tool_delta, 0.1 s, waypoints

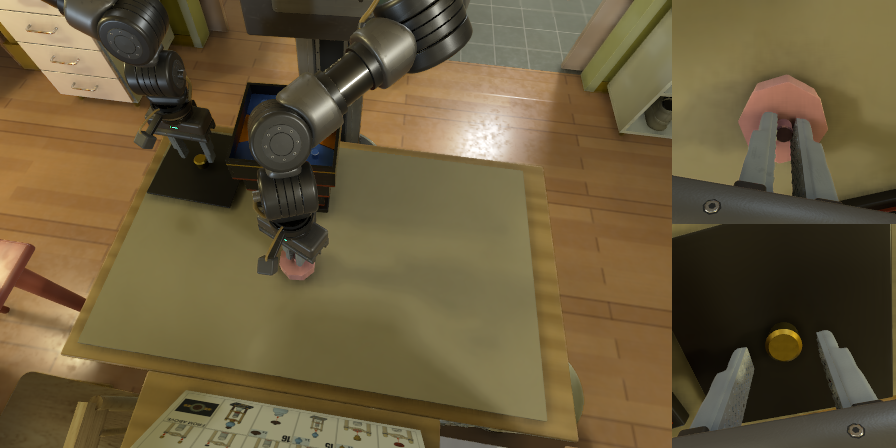R -291 635 499, 0 100 0, -98 0 20, 50. L -68 635 264, -3 100 -5, -83 0 56, 12. Base. Camera 696, 1 89 46, 100 -1 0

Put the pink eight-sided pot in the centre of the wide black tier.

R499500499500501500500 L495506451500501499497 B500500500
